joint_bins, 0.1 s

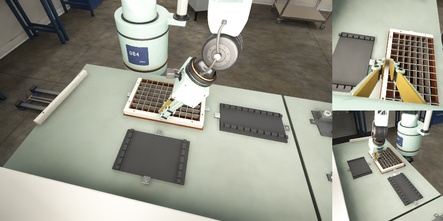R joints -37 43 124 -37 34 -18, 524 234 51, 0 -42 -91, -100 0 0, 15. Torso joints 198. Camera 909 310 581, -60 -10 -79, -20 98 3

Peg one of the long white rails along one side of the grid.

128 128 128 127 128 128 44 128
